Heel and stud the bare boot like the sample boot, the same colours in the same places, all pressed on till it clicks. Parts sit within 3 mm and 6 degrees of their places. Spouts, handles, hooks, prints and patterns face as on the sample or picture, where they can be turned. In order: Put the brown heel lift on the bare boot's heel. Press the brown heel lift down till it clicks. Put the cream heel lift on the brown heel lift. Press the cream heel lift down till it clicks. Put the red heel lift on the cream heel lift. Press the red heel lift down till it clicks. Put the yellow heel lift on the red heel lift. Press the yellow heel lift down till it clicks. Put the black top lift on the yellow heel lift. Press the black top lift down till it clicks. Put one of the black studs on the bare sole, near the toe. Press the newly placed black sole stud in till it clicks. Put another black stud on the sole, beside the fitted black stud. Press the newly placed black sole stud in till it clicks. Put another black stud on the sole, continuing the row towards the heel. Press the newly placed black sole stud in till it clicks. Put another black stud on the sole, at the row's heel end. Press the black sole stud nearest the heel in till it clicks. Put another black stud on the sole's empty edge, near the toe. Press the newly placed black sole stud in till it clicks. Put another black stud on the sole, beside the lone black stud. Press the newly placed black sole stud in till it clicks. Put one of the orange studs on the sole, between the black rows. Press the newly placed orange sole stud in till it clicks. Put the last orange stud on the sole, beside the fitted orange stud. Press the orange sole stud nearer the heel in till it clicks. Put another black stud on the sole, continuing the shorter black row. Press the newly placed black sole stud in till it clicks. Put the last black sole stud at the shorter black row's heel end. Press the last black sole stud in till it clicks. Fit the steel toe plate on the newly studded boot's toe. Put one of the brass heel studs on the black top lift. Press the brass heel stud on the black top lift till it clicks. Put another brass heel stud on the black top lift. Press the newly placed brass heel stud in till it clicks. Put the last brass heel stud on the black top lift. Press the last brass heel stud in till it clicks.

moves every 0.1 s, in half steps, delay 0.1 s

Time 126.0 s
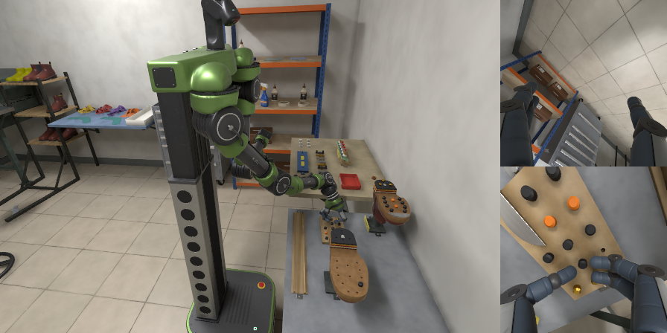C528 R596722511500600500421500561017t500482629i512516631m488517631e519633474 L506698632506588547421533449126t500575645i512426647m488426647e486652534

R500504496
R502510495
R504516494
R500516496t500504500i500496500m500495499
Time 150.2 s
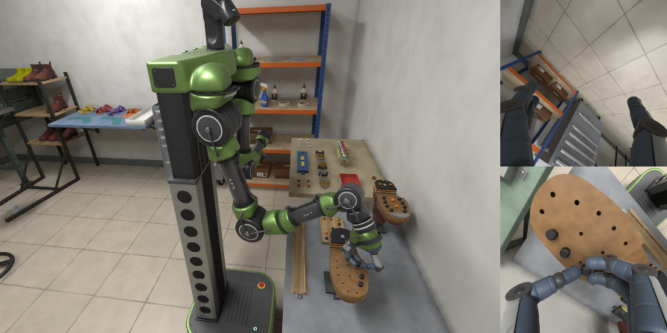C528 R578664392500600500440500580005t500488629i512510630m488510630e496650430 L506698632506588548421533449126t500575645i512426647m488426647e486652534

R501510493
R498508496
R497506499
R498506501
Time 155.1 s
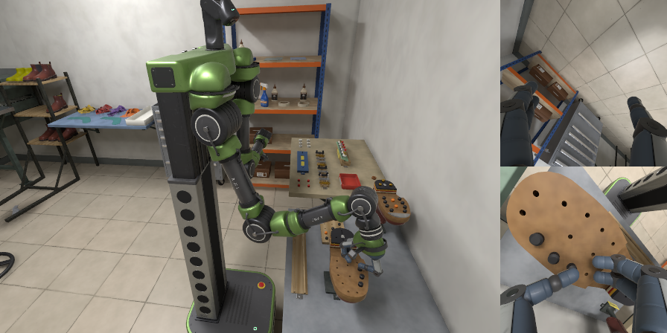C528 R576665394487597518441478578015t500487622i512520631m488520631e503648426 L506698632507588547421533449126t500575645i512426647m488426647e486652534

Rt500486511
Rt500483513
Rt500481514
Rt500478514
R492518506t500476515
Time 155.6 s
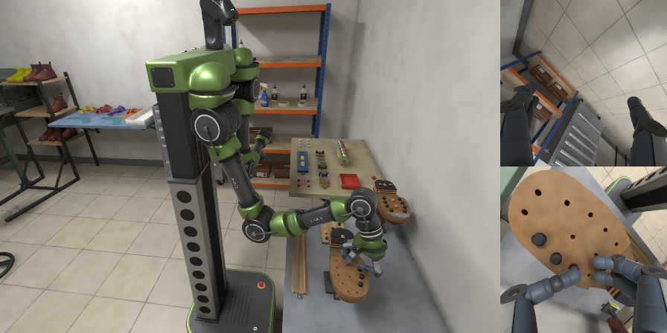C528 R576666394487598518441478578015t500488622i512520631m488520631e502648426 L506699632507588547421533449126t500575645i512426647m488426647e486652534

R491500509t500475514
R489488510497498499500
R493484508486500489500t500477511
R499484512480500485500t500496503i500499500m500499500
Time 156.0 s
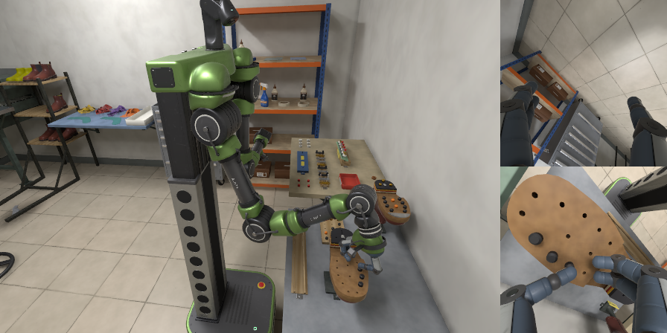C528 R575663395488598517441479578024t500479630i512520631m488520631e501648427 L506699632506588547421533449126t500575645i512426647m488426647e486653534

R505484520483500488500t500505497i500498499m500498499
R516484543t500511494
R532484571496502497500
R544490598499504498500t500503500i500498501m500498501
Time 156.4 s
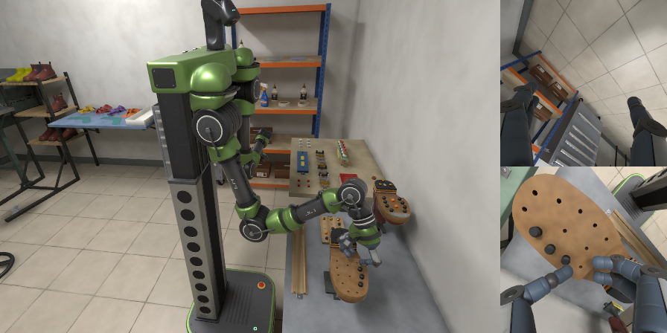C528 R576661399494599508440490579020t500481629i512518630m488518630e500649431 L506698632506588548421533449126t500575645i512426647m488426647e486652534

R552494619499506498500t500501499i500499500m500499500
R556498628497506499500t500502500i500499500m500499500
R559498634496506497500t500500501i500499500m500499500
R559502634t500500501
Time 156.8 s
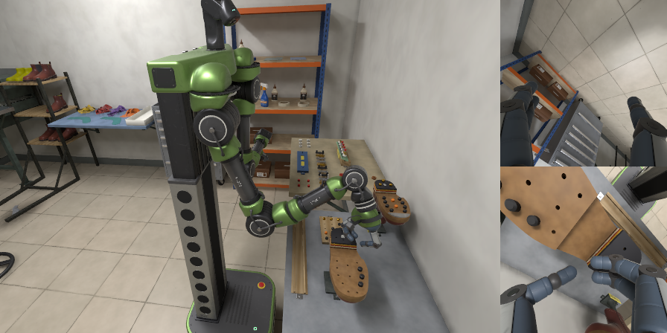C528 R585660418495600507442491581017t500483629i512517630m488517630e506647437 L506698632506588548421533449126t500575645i512426647m488426647e486652534

R554508634498504496500
R550520633499506498500
R541534633499506498500
R530552629499506498500
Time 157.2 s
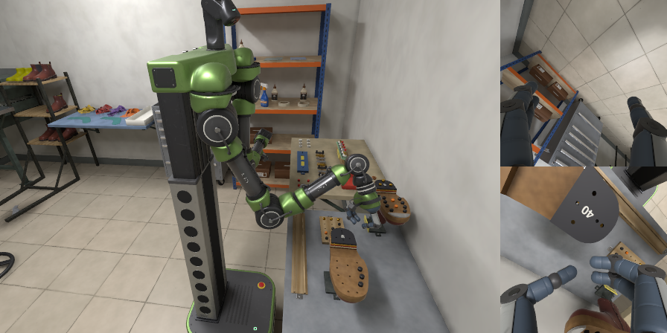C528 R595662441496600505445493583017t500483630i512516630m488517630e512645444 L506698632506588548421533449126t500575645i512426647m488426647e486652534

R519566624498506496500
R507582616
R499592609498504496500
R492600604498504496500
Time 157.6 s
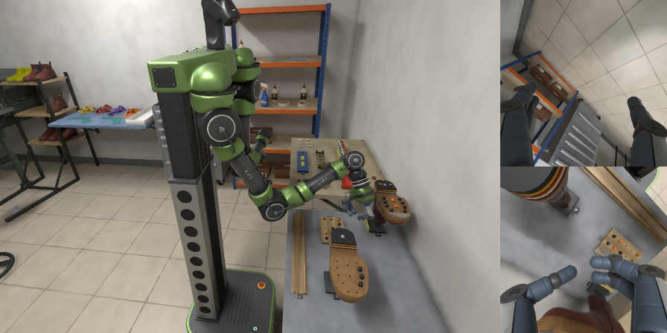C528 R598673461497600504447495585017t500483630i512516630m488517630e512644451 L506698632506588547421533449126t500575645i512426647m488426647e486652534

R488602601498506496500
R487604599499506498500
R487604599499506498500
R488604596499506498500
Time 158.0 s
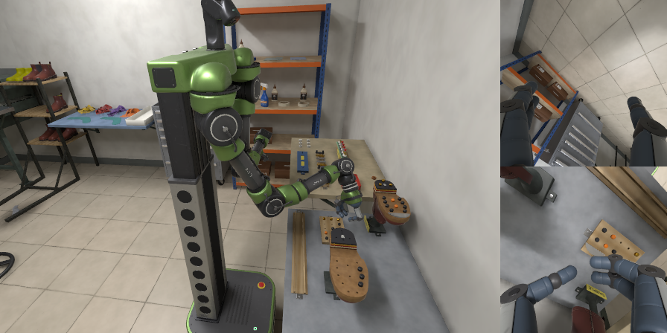C528 R597690478498600502450497586017t500483630i512516630m488517630e511643457 L506698632506588547421533449126t500575645i512426647m488426647e486652534

R488604596496506497500
R487600590
R488592583499504498500
R490582567499504498500
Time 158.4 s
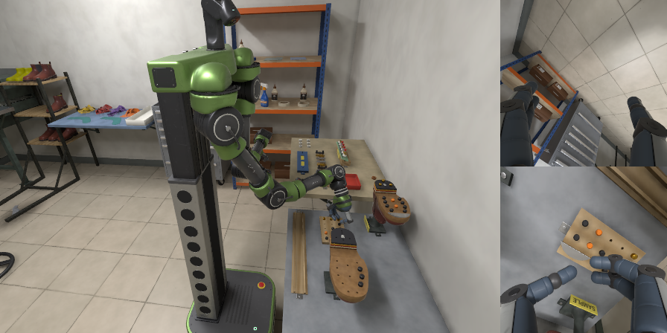C528 R596708494499600500452499588017t500483630i512516630m488517630e515639466 L506698632506588547421533449126t500575645i512426647m488426647e486652534

R493572550
R495558531
R496544515
R495528504
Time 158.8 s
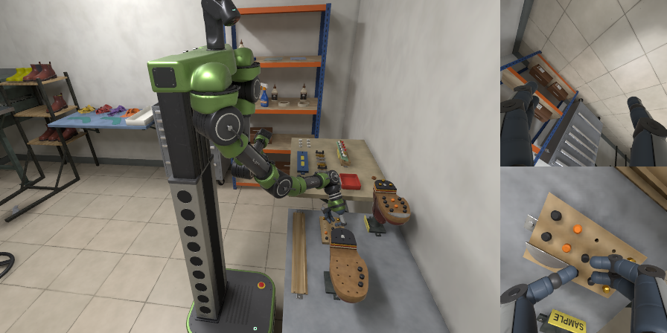C528 R595720503500600500454500589017t500483630i512516630m488517630e521633473 L506698632506588547421533449126t500575645i512426647m488426647e486652534

hold
hold
hold
hold
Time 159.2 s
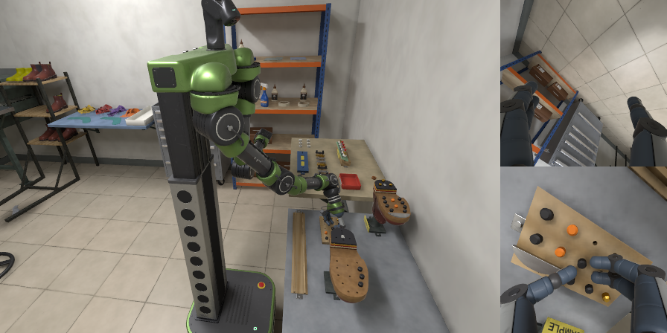C528 R594722503500600500454500589017t500483630i512516630m488517630e521632473 L506698632506588547421533449126t500575645i512426647m488426647e486652534

hold
R499500498
hold
R501498497
hold
R499498498
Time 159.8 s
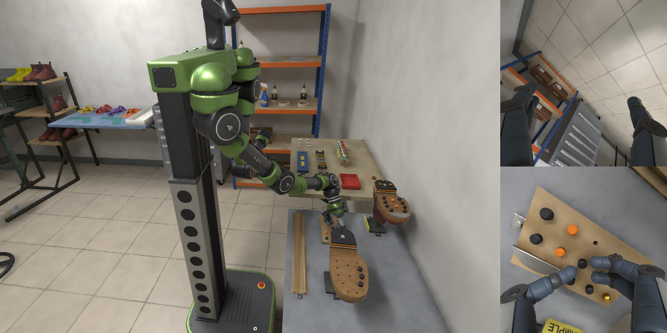C528 R595722503500600500454500589017t500483630i512516630m488517630e522632473 L506698632506588547421533449126t500575645i512426647m488426647e486652534

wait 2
R499504494
R500512491
R500516491
R499516494t500504500i500496500m500496500
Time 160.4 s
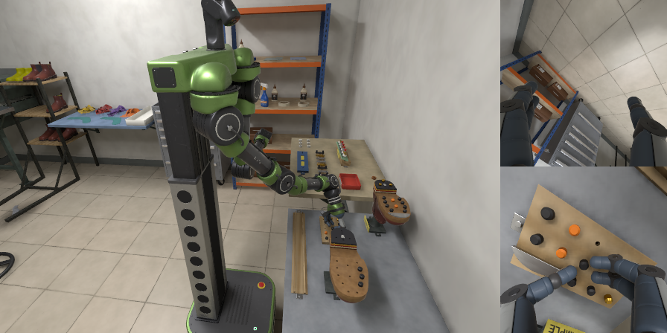C528 R595724502499600500454500589017t500483630i512516630m488517630e523631473 L506698632506588547421533449126t500575645i512426647m488426647e486652534

R499514498t500505500m500495500
R499512498t500505500i500495500
Rt500505500i500495500m500495500
Rt500505500i500495500m500495500
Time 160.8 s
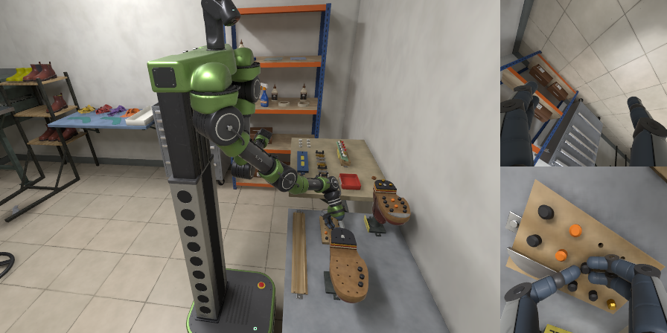C528 R595726502500600500454500589007t500488629i512512630m488512630e525629475 L506698632506588547421533449126t500575645i512426647m488426647e486652534

Rt500499500i500501500m500495500
Ri500501500m500495500
Rm500495500
Rt500502500i500498499m500500499
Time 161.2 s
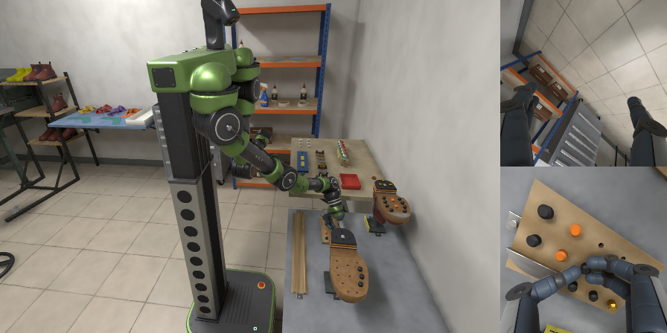C528 R595726502500600500454500589005t500488628i512512631m488508631e525629475 L506698632506588547421533449126t500575645i512426647m488426647e486652534

Rt500503500i500497499m500500499
hold
Rm500499499
Rm500498499
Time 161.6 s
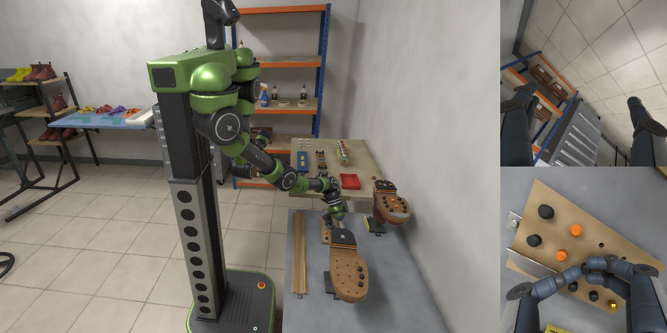C528 R595726502500600500454500589004t500489628i512512631m488509630e525629475 L506698632506588548421533449126t500575645i512426647m488426647e486652534

R496500500
R496492500
R496488500
R496484497
R496484500
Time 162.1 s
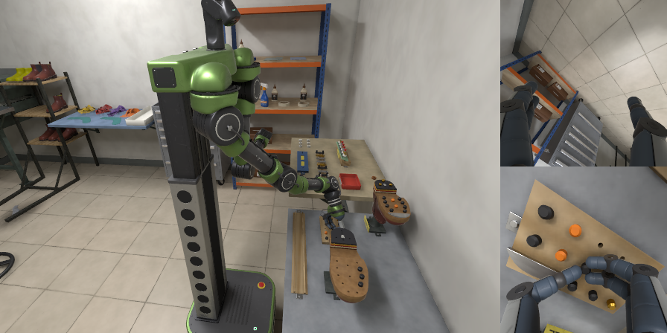C528 R595725502500600500454500589004t500489629i512511631m488508630e523630474 L506698632506588547421533449126t500575645i512426647m488426647e486652534

R492488506
R492496511
R494504507
R496508502t500501500i500499500m500499500
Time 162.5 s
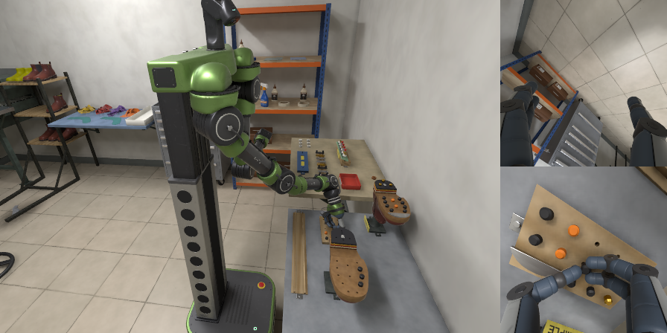C528 R594724503500600500454500589004t500489629i512511631m488508630e523631474 L506698632506588547421533449126t500575645i512426647m488426647e486652534

R497506499t500499500i500499500m500499500
R497504499t500498500i500502500m500502500
hold
Rt500501500i500499500m500499500
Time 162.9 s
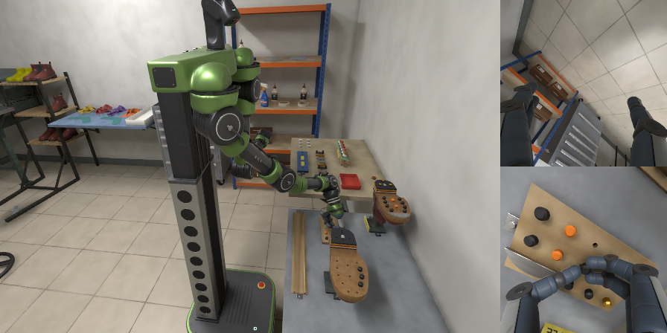C528 R594725503500600500454500589006t500487629i512512631m488509630e523630475 L506698632506588547421533449126t500575645i512426647m488426647e486652534

Rt500503499i500497499
hold
Rm500498499
hold
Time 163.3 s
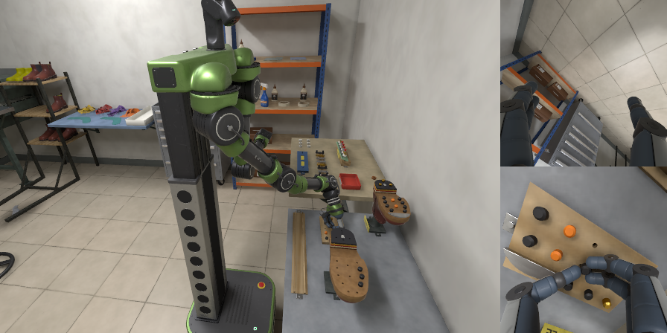C528 R594725503500600500454500589005t500488629i512512631m488508631e523630475 L506698632506588547421533449126t500575645i512426647m488426647e486652534

hold
R498482496
R498462492
R495434476
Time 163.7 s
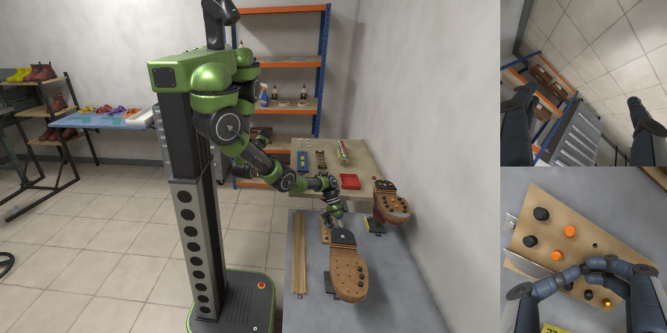C528 R594724503500600500454500589004t500488629i512511631m488508630e522632473 L506698632506588547421533449126t500575645i512426647m488426647e486652534

R490412456500498500500
R487396435500496500500
R485388421500494500500
R483386413500494500500
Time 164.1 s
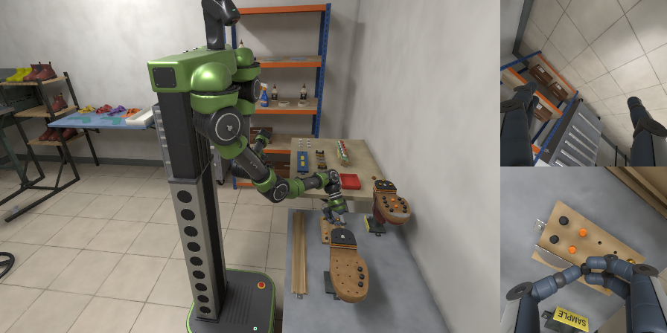C528 R593710496500600500453500588004t500488629i512511631m488508630e512641464 L506698632506588547421533449126t500575645i512426647m488426647e486652534

R483384408500494500500
R483384408
R482384407500494500500
R482386407
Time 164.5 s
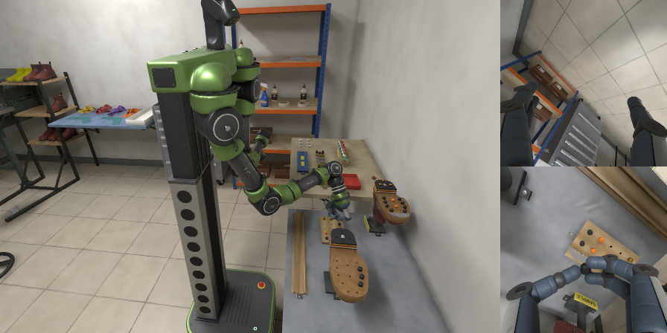C528 R591691482500600501450500586004t500488629i512511631m488508630e506646456 L506698632506588547421533449126t500575645i512426647m488426647e486652534

R482388407498494501500
R482392402498494501500
R482400396
R481412385500496500500
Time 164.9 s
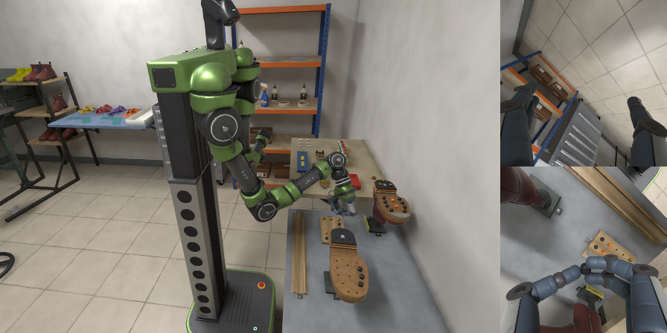C528 R588673466500600500447500585004t500488629i512511631m488508630e504647450 L506698632506588547421533449126t500575645i512426647m488426647e486652534

R479426377500494500500
R475444368
R475462363498494501500
R475478359
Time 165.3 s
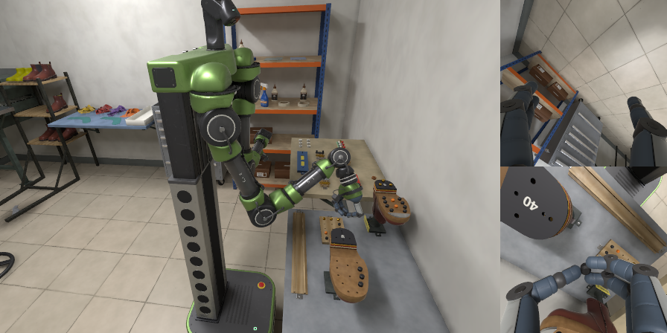C528 R585661446500600501444499583004t500488629i512511631m488508630e502649444 L506698632506588547421533449126t500575645i512426647m488426647e486652534

R474490357497494499500
R474496357
R476498361499494498500
R477500372
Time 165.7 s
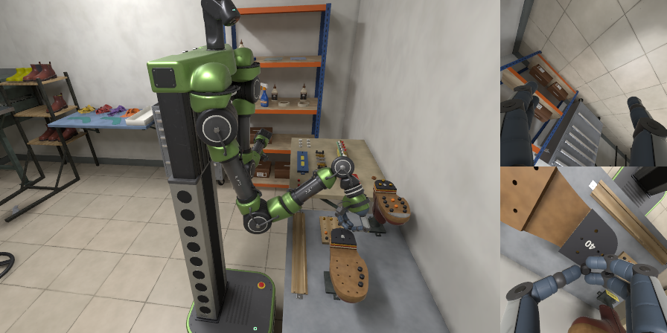C528 R582659423500600500442500581004t500488629i512511631m488508630e498650437 L506698632506588547421533449126t500575645i512426647m488426647e486652534

R478502384500496500500
R483508404498496501500
R486512423
R490518451
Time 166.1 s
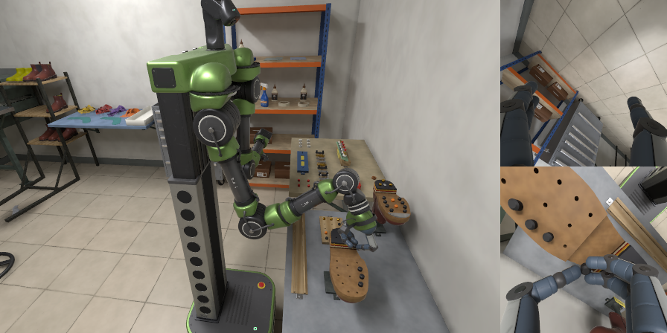C528 R579660404500600501440499580004t500488629i512511631m488508630e497650433 L506698632506588548421533449126t500575645i512426647m488426647e486652534

R494520474
R497518493
hold
hold
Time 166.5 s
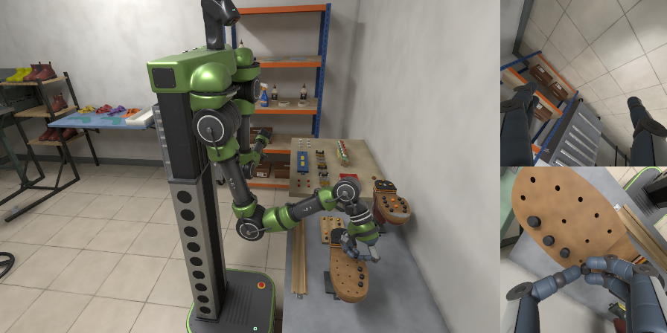C528 R578663399500600500440500580004t500488629i512511631m488508630e495651433 L506698632506588548421533449126t500575645i512426647m488426647e486652534

hold
R498500501
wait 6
R500502496
R504506489
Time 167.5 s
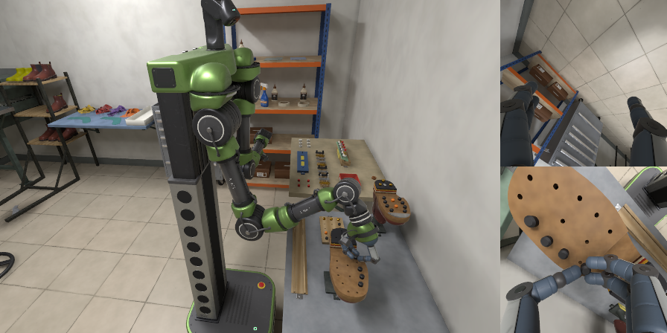C528 R578664399500600500440500580004t500488629i512511631m488508630e495651433 L506698632506588548421533449126t500575645i512426647m488426647e486652534

R504510489
R501510493
R499508498
R497508499
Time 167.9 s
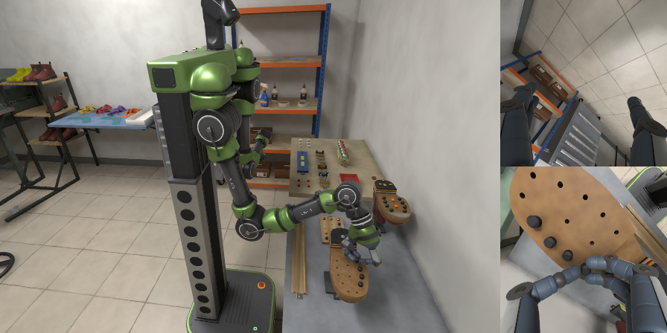C528 R579665398500600500440500580004t500488629i512511631m488508630e495651432 L506698632506588548421533449126t500575645i512426647m488426647e486652534

R497506499
R497506499
R498504501
R498504501
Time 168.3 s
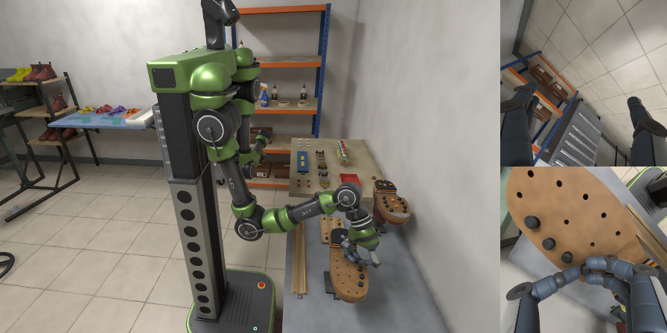C528 R579666398500600500440500580004t500489629i512511630m488508630e494651432 L506698632506588548421533449126t500575645i512426647m488426647e486652534

hold
hold
R500500500
R502498499
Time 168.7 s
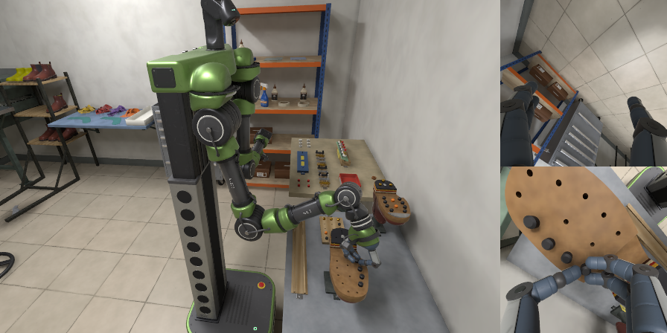C528 R579666398500600500440500580004t500489629i512511630m488508630e494651432 L506698632506588548421533449126t500575645i512426647m488426647e486652534

R501498502
R499498503
R495498504
R492498502
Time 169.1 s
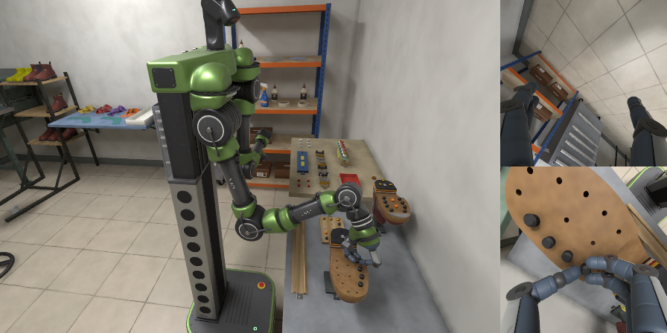C528 R579666398500600500440500580004t500489629i512511631m488508630e495651433 L506698632506588548421533449126t500575645i512426647m488426647e486652534

R491498500
R494498496
R497500495
hold
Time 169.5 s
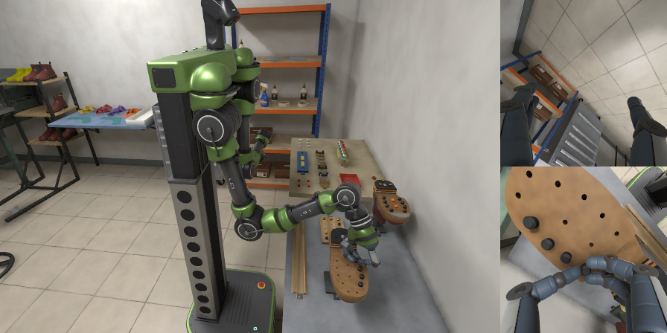C528 R578666398500600500440500580004t500489629i512511631m488508630e494651433 L506698632506588548421533449126t500575645i512426647m488426647e486652534

R501502497
R500504500m500500501
hold
hold
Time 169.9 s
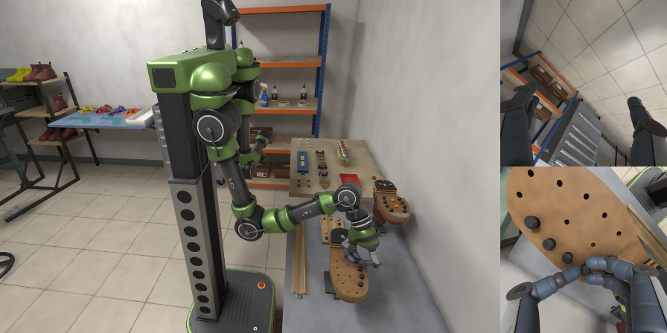C528 R579667398500600500440500580004t500489629i512511631m488508630e494651432 L506698632506588548421533449126t500575645i512426647m488426647e486652534

R496500502
hold
hold
R496502500i500499500
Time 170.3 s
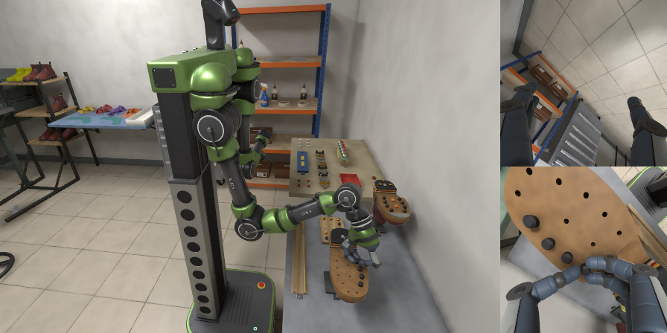C528 R579667398500600500440500580004t500488629i512511630m488508630e494651433 L506698632506588548421533449126t500575645i512426647m488426647e486652534

Rt500501500i500501500
Rt500498500i500502500m500502500
Rt500497500i500503500m500503500
Rt500495500i500504500m500505500
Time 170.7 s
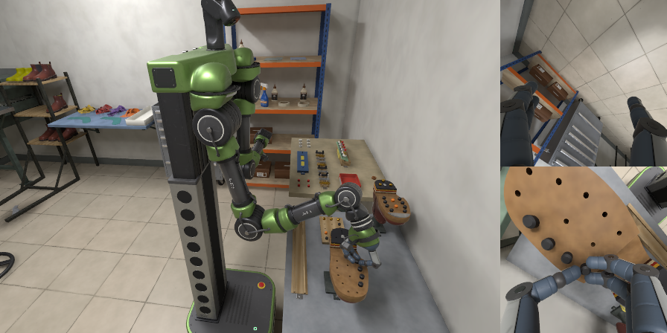C528 R579667398500600500440500580006t500487629i512513631m488509630e494651433 L506698632506588548421533449126t500575645i512426647m488426647e486652534

R497498499t500494500i500504500m500508500
R497494499t500494501m500507500
R498488501502498499500t500493501i500503500m500506500
R494476505509498505500i500504500m500505500
